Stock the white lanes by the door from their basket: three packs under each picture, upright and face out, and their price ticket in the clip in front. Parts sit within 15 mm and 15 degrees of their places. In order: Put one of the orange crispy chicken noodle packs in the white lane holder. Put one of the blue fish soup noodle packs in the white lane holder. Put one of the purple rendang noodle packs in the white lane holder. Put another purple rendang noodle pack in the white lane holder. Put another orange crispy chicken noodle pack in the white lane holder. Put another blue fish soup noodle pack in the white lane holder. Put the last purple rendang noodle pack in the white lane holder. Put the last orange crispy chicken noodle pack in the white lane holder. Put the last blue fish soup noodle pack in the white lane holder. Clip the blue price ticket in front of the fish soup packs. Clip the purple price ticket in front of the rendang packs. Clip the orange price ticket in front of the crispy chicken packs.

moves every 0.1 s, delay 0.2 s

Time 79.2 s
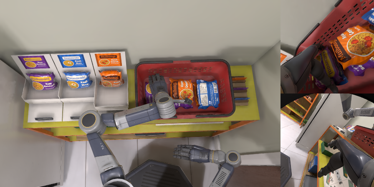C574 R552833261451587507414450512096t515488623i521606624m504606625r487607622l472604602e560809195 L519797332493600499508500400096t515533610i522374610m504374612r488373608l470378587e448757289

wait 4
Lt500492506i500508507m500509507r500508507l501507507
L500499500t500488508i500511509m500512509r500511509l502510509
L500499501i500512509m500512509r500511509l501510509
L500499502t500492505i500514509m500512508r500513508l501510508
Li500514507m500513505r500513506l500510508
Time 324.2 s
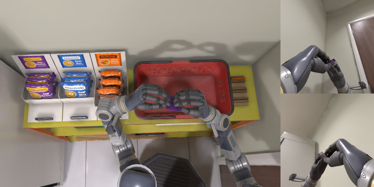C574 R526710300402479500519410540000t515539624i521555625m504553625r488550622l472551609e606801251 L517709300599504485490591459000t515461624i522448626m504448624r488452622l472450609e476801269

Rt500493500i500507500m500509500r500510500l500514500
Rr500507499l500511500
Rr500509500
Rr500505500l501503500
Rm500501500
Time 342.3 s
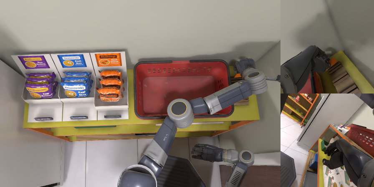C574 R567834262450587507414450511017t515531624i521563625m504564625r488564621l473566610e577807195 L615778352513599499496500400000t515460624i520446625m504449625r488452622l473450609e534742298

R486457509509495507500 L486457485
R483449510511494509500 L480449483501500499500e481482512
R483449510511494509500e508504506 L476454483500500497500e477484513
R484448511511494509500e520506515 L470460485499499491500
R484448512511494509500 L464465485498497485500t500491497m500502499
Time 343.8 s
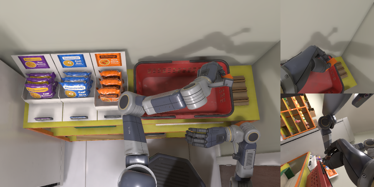C574 R546764280414546523449428454017t515531624i521563625m504564625r488564621l473566610e611809228 L571731330569572499504495400000t515460624i520446625m504449625r488452622l473450609e486752308

R494462515514493512500 L459483479497499481500
R494462516514493512500 L459484478496498482500e480524486
R494462516514493512500 L457484477494496483500e471514485
R495462515514493512500 L454484475492495484500e457504482
R494462514514493511500 L453484473491494485500e448497477
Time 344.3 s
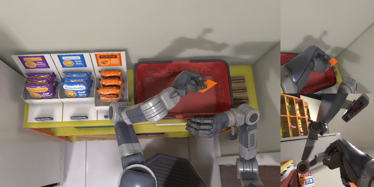C574 R543742288404520519473434430017t515531624i521563625m504564625r488564621l473566610e616800249 L550720320589545499505488401000t515460624i520446625m504449625r488452622l473450609e474765301

R494462515514493511500 L453485472491494486500e450497473
R494462515514493512500 L454485472491494486500e454500469
R493465515513494511500 L458486474491495486500e465503471
R486476509508496506500 L474491483494497491500t499491496m500501499e483503483
R480488503 L491497493
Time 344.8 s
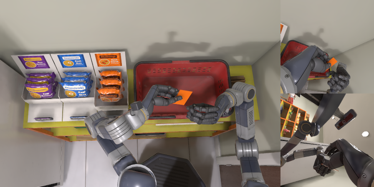C574 R539720297400495507496452412017t515531624i521563625m504564625r488564621l473566610e611785268 L525711306598519506511471405000t515460624i520446625m504449625r488452622l473450609e450765288

R479495501
R482497500
R485498499
R489498499
R494498499
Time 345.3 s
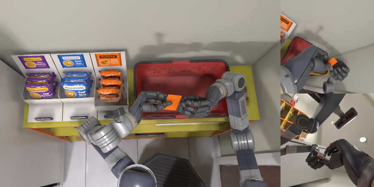C574 R530713300401489503502458409017t515531624i521563625m504564625r488564621l473566610e604778275 L519709302599512508511465407000t515460624i520446625m504448625r488452622l473450609e445766284

hold
hold
hold
L501499498
hold
R502500497
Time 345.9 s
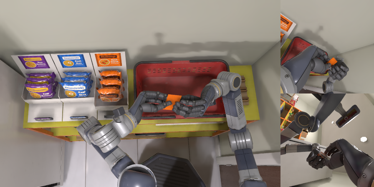C574 R526712300401489503502458409017t515531624i521563625m504564625r488564621l473566610e602777276 L519709302599511508511465407000t515460624i520446625m504448625r488452622l473450609e445766284

hold
R501499498
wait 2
Rt500503500i500497500m500496500r500496500l500495500
Rt500504500m500495500
Ri500497500r500495500l500494500
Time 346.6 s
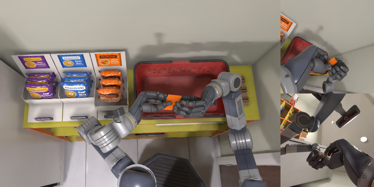C574 R526712300401489503502458409017t515531624i521563625m504563625r488564621l473566610e602777276 L519709302599511508511465407000t515460624i520446625m504448625r488452622l473450609e445766284

Rt500503500i500496500m500495500r500495500l500494500
Rt500503500m500495500r500495500l500494500
Rt500503500i500496500m500495500r500495500l500494500 Lt499492498m500501500
Rt500503500i500496500m500495500r500495500
Rt500503500i500496500m500496500r500496500
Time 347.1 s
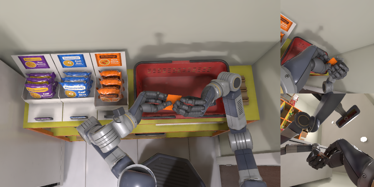C574 R526712300401489503502458409005t515536624i521557625m504555625r488556621l472556610e602777276 L519709302599511508511465407000t515460624i520446625m504448625r488452622l473450609e445766284

Rt500504500i500496500m500497500
Rt499500500i500498500m500499500r500497500l500498500
Rt500504498i500499499m500499499r500497500l500497500
Rt501508497i500497498m500498498r500497500
Rt501510497
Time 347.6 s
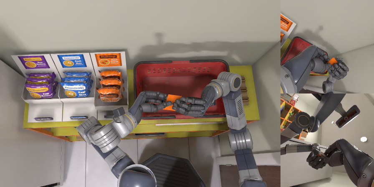C574 R526712300401489503502458409000t515538625i521553625m504551626r487550622l472553610e602777276 L519709302599511508511465407000t515460624i520446625m504448625r488452622l473450609e445766284

Ri500496499m500498499l500499499
Rr500498499
Rt500507497
hold
Ri499496498
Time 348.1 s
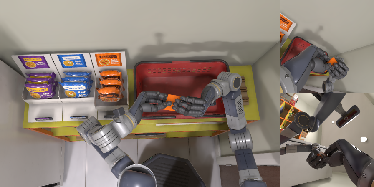C574 R526712300401489503502458409000t515540624i521553625m504551625r487549622l472550609e602777276 L519709302599511508511465407000t515460624i520446625m504448625r488452622l473450609e445766284

hold
hold
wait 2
Lt500496499i500503499r500501500
Lt500501500i500501500m500501500r500501500
Lt500501500i500498500m500498500r500498500l500498500
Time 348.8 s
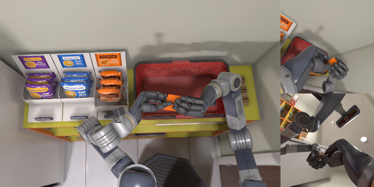C574 R526712300401489503502458409000t515539623i521553625m504551625r487548622l472550609e602777276 L519709302599511508511465407000t515460624i520446625m504448625r488452622l473450609e445766284

Lt500503500i500497500m500497500r500496500l500497500
Lt500503500i500496500m500495500r500495500l500495500
Lt500508500i500492500m500490500r500488500l499489500
Li500494500m500491500r500490500l500488500
Lr500492500
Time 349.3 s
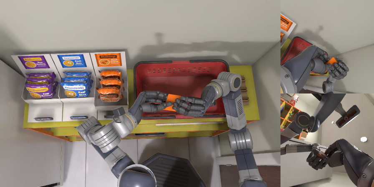C574 R526712300401489503502458409000t515539623i521553625m504551625r487548621l472550609e602777276 L519709302599511508511465407004t515463625i521443626m504446625r488449622l473447609e445766284

Lr500495500l500494500
hold
L500499499
L498498499
L494498499e495501495
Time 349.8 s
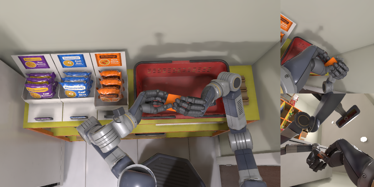C574 R526712300401489503502458409000t515539623i521553625m504551625r487548621l472550609e602777276 L519709302599511508511465407018t515469624i521437626m504437625r488437621l472434609e445766284

Re503499500 L488497499e488501487
R501499498496499501500 L485497499505501500500e490508484
R501499498489498501500 L486497499512502499500e501520487
R501499499483497501500 L491498499516503499500
R501499499482497502500 L497499499518503499500
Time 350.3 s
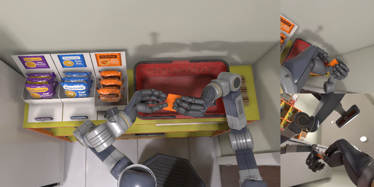C574 R526712300401489503503456410000t515539623i521553625m504551625r487548621l472550609e603778276 L514708302599511507511468406018t515470624i521437626m504437625r488436621l472434609e441767279

R501499499482497502500 L500500499518504498500
R501499498482497502500 L500500498518504498500
R501498498482497501500e501512489 L500500498518503499500
R501499498482497501500 L500500498518503499500
R501499499482497502500 L501499498518504498500
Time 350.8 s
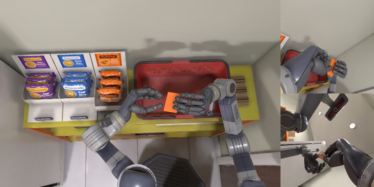C574 R526712300401487501509429430000t515539623i521553625m504551625r487548621l472550609e601785270 L511708302600507504504500400018t515470624i521437626m504437625r488436621l472434609e450782276

R501499499482497502500 L501499498518504498500
R501499499482497501500 L500500499518504499500
R500499498482497501500e503510489 L500500499518503499500
R500499498482497502500t500507498i500495498r501498499 L500499498518503498500
R501498498482497502500 L501499498518504498500
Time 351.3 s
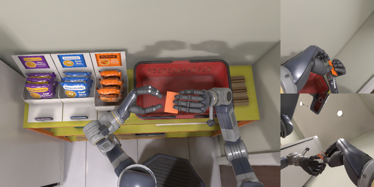C574 R526711300401485500513410459000t515539623i521553625m504551625r487548621l472550609e601791264 L510708302600504499497533406018t515470624i521437626m504437625r488436621l472434609e461793272

R501499498482497501500 L501500498518504499500
R501499499482497501500e496511486 L500500499518503499500
R501499499482497502500 L500499499518503499500
R501499498482497502500 L500499498518504498500
R501499498482497502500 L501500498518504498500
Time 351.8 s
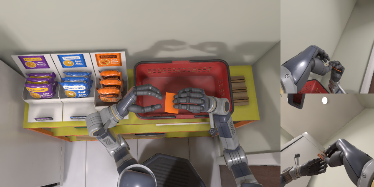C574 R526711300401483500517402493000t515539624i521553625m504551625r488547621l472550609e602797257 L510708302600503493493563422018t515470624i521437626m504437625r488436621l472434609e471799269

R501499499482497501500 L501500499518504499500
R501499499482497501500 L501499499518504499500
R501498499482497502500 L501499498518503499500
R501498498486498501500 L503500498514502499500
R501499498 L507500498
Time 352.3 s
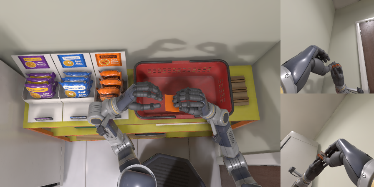C574 R526711300402480500519406528000t515539624i521553625m504551625r488547621l472550609e603801251 L510707301599503487490585448018t515470624i521437626m504437625r488436621l472434609e476800271

L511501498
L513502497
L513502497
L512501497
L509500498
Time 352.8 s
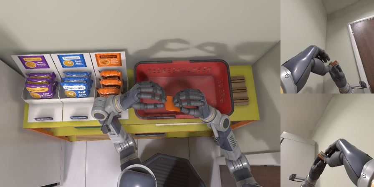C574 R526710300402480501519410540000t515539624i521553625m504551625r488547621l472550609e606801251 L514708301599504485490591459018t515470624i521437626m504437625r488436621l472434609e479800272

hold
L501500499
hold
hold
hold
hold
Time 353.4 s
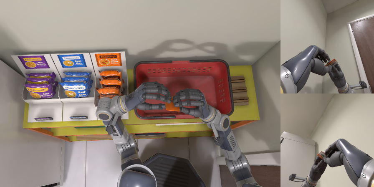C574 R526710300402480501519410540000t515539624i521553625m504551625r488547621l472550609e606801251 L517709301599504485490591459018t515470624i521437626m504437625r488436621l472434609e481801271

L502500498
hold
L502499498
L501499498
hold
Lt500495500i500505500m500504500r500504500l500505500
Lt500494500m500505500r500505500
L502499499t500494500i500506500m500505500r500505500l500505500
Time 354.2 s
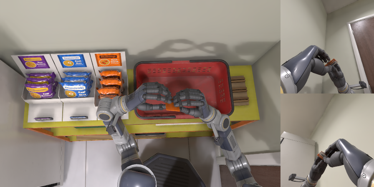C574 R526710300402480501519410540000t515539624i521553625m504551625r488547621l472550609e606801251 L518709300599504485490591459018t515469625i521437626m504437625r488436621l472434609e481801271

Lt500495500i500506500m500505500r500505500l501506500
Lt500495500i500506500m500505500r500505500l501505500
Lt500497500i500506500m500505500r500505500l500506500
Lt500501500m500506500r500505500l500505500
Lt500495498i500503498m500500499r500506500l500506500
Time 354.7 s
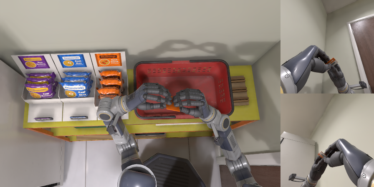C574 R526710300402480501519410540000t515539624i521553625m504551625r488547621l472550609e606801251 L518709300599504485490591459002t515462625i521446626m504445626r487444622l473443609e481801271

L501500498t501490497i500504498m500500499
Lt501487496i500504498
Lt501489497i500505498
Li500508497m500501499r500502500l500501500
Lr500502499
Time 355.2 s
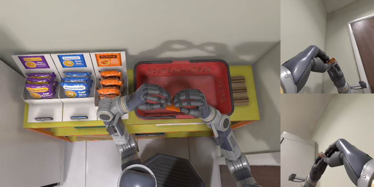C574 R526710300402480501519410540000t515539624i521553625m504551625r488547621l472550609e606801251 L518709300599504485490591459000t515460624i521446626m504447625r487451622l472449609e481801270

Li499508497r501503499
hold
Rt500506498i500497499m500499500r500499500
Rt500502500i500499500r500499500
Rt500499500i500501500m500501500r500501500l500501500
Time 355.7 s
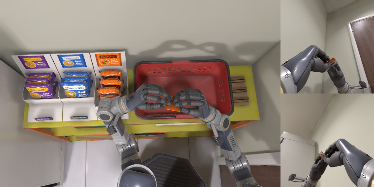C574 R526710300402480501519410540000t515539624i521553625m504551625r488547621l472550609e606801251 L518709300599504485490591459000t515460624i521446626m504448624r488452622l472450609e481801270

Rt500498500i500502500m500502500r500503500l500502500
Rt500497500i500503500m500504500r500504500l500504500
Rt500496500i500504500m500505500r500505500l500505500
Rt500494500i500507500m500510500r500510500l500513500
Rr500507499l500511500
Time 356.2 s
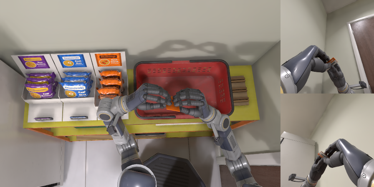C574 R526710300402480501519410540004t515536624i521556625m504554625r488551621l472553609e606801251 L518709300599504485490591459000t515460624i521446626m504448624r488452622l472450609e481801270

Rm500506500r500509500
Rt500498500i500502500r500506501l500504500
Rr500505501
R502500498
R505500498 L500499499
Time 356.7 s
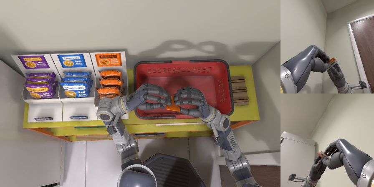C574 R526710300402480501519410540017t515531624i521563625m504563625r488562621l472565609e606801251 L518709300599504485490591459000t515460624i521446626m504448624r488452622l472450609e481801270

R509501498e507500498 L498499499
R513502498 L494500499500500501500
R520503497 L488507499498496506500
R526503497500499500500 L483514500495492512500
R530504496 L480518500493490514500
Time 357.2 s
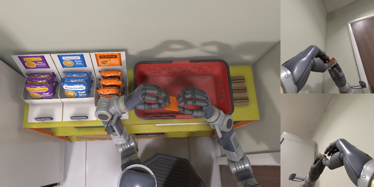C574 R531711299402480501519410540018t515530624i521563625m504563625r488564622l472566609e608801249 L516709301599506486489590459000t515460624i521446626m504448624r488452622l472450609e480801271

R532505496 L480519500493490514500
R534506497 L481519501493490515500
R532505497e509503486 L481519501493490515500e478493497
R520503497e507501492 L481518501493490515500e478493496
L481519500493490514500
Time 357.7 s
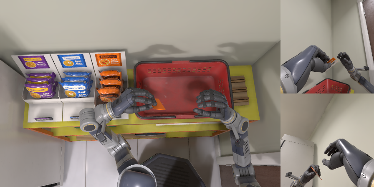C574 R548714298402480500519410540018t515530624i521563625m504563625r488564622l472566609e613804241 L505721302595531502476579444000t515460624i521446626m504448624r488452622l472450609e471799269

L482519500494489514500
L482518501494488513500
L483518500494488513500e484496492
L483518500494487513500e480497484
L483518500494487512500e478497478
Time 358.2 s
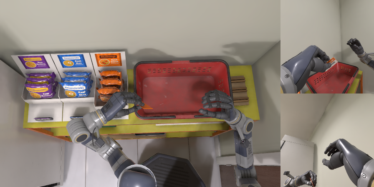C574 R551715298402480500519410540018t515530624i521563625m504563625r488564622l472566609e615804239 L494732304583554515471564429000t515460624i521446626m504448624r488452622l472450609e461796267

L483519500494487512500e478497475
L483520499494487513500e480496474
L483520499494488513500e483496474
L485520499494488513500e486496477
L486520498495488514500e487495479
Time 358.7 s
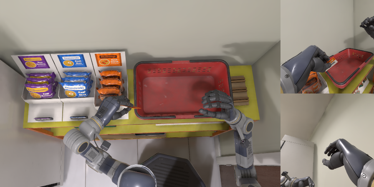C574 R551715298402480500519410540018t515530624i521563625m504563625r488564622l472566609e615804239 L484744304562574525477548415000t515460624i521446626m504448624r488452622l472450609e450795255

L487519497495489514500e490496484
L487520497494490514500e494497490
L487521497494490514500
L487521497494489515500
L488522496494489515500
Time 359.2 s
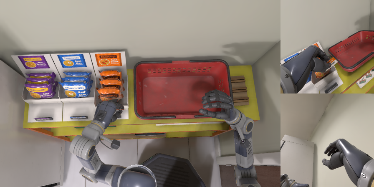C574 R551715298402480500519410540018t515530624i521563625m504563625r488564622l472566609e615804239 L475756304536590526485533407000t515460624i521446626m504448624r488452622l472450609e445793245

L488522496494490515500
L489521497494490515500
L490520497494490514500
L492520497496493510500
L494520498498496506500t500492497r500503498
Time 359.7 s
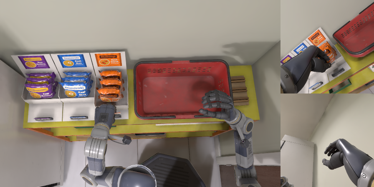C574 R551715298402480500519410540018t515530624i521563625m504563625r488564622l472566609e615804239 L466769302505598520497520402000t515460624i521446626m504448624r488452622l472450609e446794241

L497520499
L500519499500499501500
L501512499
hold
hold
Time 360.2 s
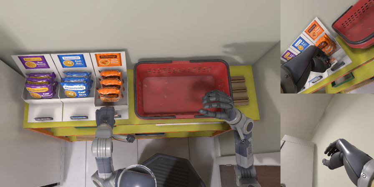C574 R551715298402480500519410540018t515530624i521563625m504563625r488564622l472566609e615804239 L464780302496599516502516401000t515460624i521446626m504448624r487453621l472450609e456802236

hold
hold
L500506499500504501500
L499513499501507502500r500501500e526512496
L500515499e534515499
L501514499e532512501
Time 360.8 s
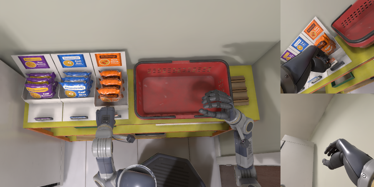C574 R551715298402480500519410540018t515530624i521563625m504563625r488564622l472566609e615804239 L464781302496599517499517401000t515460624i521446626m504448624r487453621l472450609e459803235

L500513499e528508500
L500511500e523506499
L500508500500500501500e515503499
L500505501e509502499
L501502503501500500500r501503499
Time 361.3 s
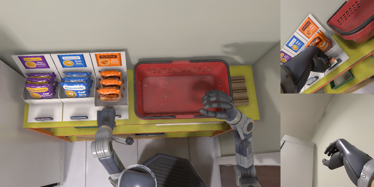C574 R551715298402480500519410540018t515530624i521563625m504563625r488564622l472566609e615804239 L464789302496598517495517402000t515460624i521447626m504448624r487452622l472450609e476810234

L502500504502500500500
L504500503
L506499502
L506499501500502500500
L505500500500504500500
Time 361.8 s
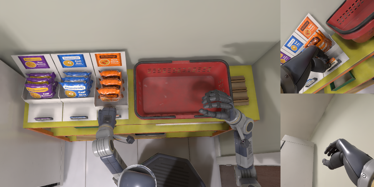C574 R551715298402480500519410540018t515530624i521563625m504563625r488564622l472566609e615804239 L464791304495598519495519402000t515460624i521447626m504448624r487452622l472450609e479810234

L503500499500509499500
L500501499500514497500
L497503500500513493500
L496504500501508491500
L496505499501503491500
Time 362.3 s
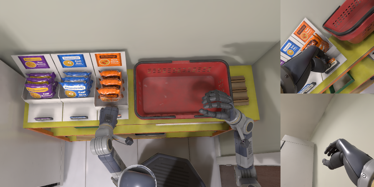C574 R551715298402480500519410540018t515530624i521563625m504563625r488564622l472566609e615804239 L466791305499598519483519403000t515460624i521447626m504448624r488453622l472450609e477810234

L497505498502499492500
L498505498502497495500
L499505499500495497500
L499504499500493498500e516502502
L500503499500493500500
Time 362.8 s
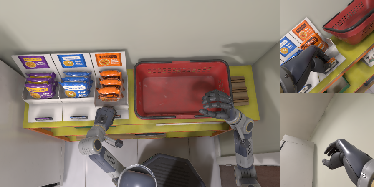C574 R551715298402480500519410540018t515530624i521563625m504563625r488564622l472566609e615804239 L465793305514597521481524405000t515460624i521446626m504448624r488454621l472450609e479810234

L500503499500495501500
hold
hold
Rt500495500i500506500m500506500r500505500l500505500 L500502498t499494498i500506498
Rt500486500i500514500m500514500r500510500l500513501 Lt500498499i500502499r500501499
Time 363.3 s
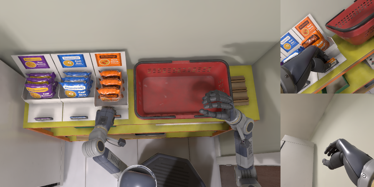C574 R551715298402480500519410540018t515530624i521563625m504563625r488564622l472566609e615804239 L465794305513596523490524404000t515460624i521447626m504448624r487452622l472450609e485811234

Rt500479501i500521501m501517501r500517500l499521501 L500500497t500501500i500499500m500499500r500499500l500499500
Rt500474501i500525501m501521501r500523500l500523498 L500499496t500502500i500498500m500498500r500498500l500497500
Rt500475500i500526500m500525500r500520501l500521494 L500497496t500504500i500497500m500496500r500497500l500496500
Rt500479498i500520498m500523500r500522500l501517492 L500494495t500505500i500497499m500496500r500496500l500495500
Rt500485498i500513498m500518499r500516499l500512494 L500487495500500500500t500512500i500489499m500488500r501481499l500485500
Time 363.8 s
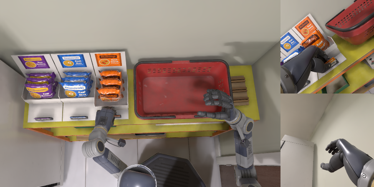C574 R551715298402480500519410540058t515510625i521584626m504581626r488581622l471587610e615804239 L464795304513597523490524403001t515461624i521444626m504446624r487449623l472449609e485811234

Rt500491498i500507498m500510499r500512498 L499481496t500519500i500480498m500480501r501474498l500479500
Rr500507499 L494475494t500525500i499472498m500477501r501469498l500473500
L487471490t500527500i499473499m500477501r501479500l498473499
Rr500502500 L477474487502499498500t500527500i500475501m500475501r500480500l499475495
L469479486503497496500t500521499i500480499m500477500r500480500l500479492
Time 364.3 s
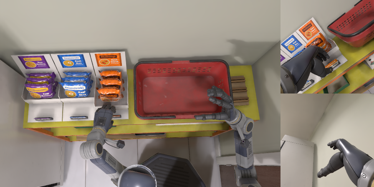C574 R551715298402480500519410540096t515487623i521605624m504607625r488606621l471605602e615804239 L463787302513597522490524403041t515480624i521423625m504425625r488422621l472426610e475809236

L465483485503496495500t500516498m500481499l502487493
L464485485503496495500i500495498r500491499
L463485485504497496500r500495499l500495497
L463485485504497496500l499496498
L464485485503496496500l499496498
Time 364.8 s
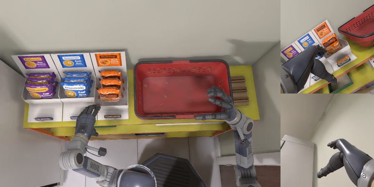C574 R551715298402480500519410540096t515486623i521604625m504608625r487608621l471605602e615804239 L447775295518594528497529404096t515512623i521394623m504393625r488395621l473399604e460804236

L467486486503496496500
L480491491
L494497496
hold
hold
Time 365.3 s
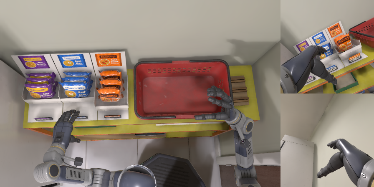C574 R551715298402480500519410540096t515486623i521604625m504608625r487608621l471605602e615804239 L430768288523591534504534406096t515513623i521393623m504392625r488392621l472395602e450798234

hold
hold
hold
hold
hold
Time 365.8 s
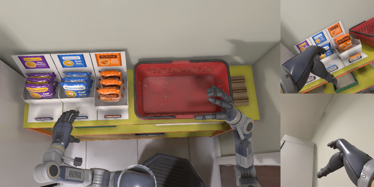C574 R551715298402480500519410540096t515486623i521604625m504608625r487608621l471605602e615804239 L430769288523591534504534406096t515513623i521393623m504392625r488392621l472394601e450798234

hold
hold
hold
hold
hold
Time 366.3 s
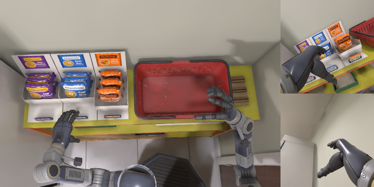C574 R551715298402480500519410540096t515486623i521604625m504608625r487608621l471605602e615804239 L430769288523591534504534406096t515513623i521393623m504392625r488392621l472394601e450798234

done
